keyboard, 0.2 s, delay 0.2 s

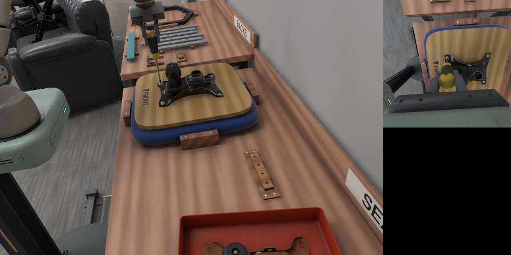R -181 367 1063, 0 100 0, 99 0 16, 31. Base. Camera 624, -7 58 81, 99 11 0

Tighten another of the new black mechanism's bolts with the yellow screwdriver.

> r2 e18 x9
